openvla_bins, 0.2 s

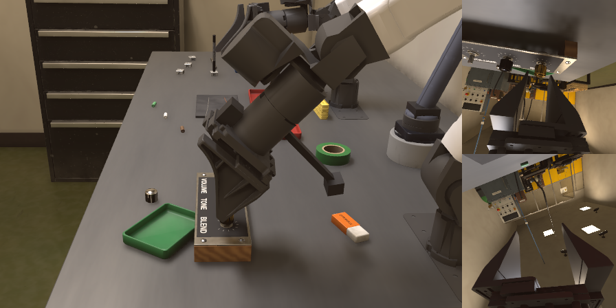R -17 -235 1162, -98 16 -14, 18 29 -94, 75. L -6 68 668, -67 66 33, -4 42 -91, 36. Camera 393, 2 -91 -41

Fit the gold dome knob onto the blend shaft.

128 128 128 128 128 128 255 135 115 122 128 128 129 122
